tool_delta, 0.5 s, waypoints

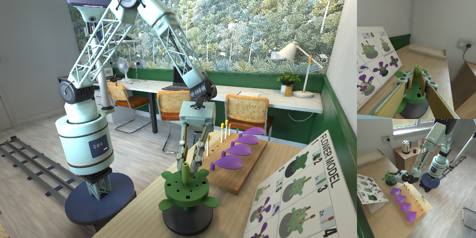R 12 330 446, -24 45 -86, -96 0 27, 22. Camera 493, -2 37 93, 100 4 0

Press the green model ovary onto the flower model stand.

R489500505500500500478
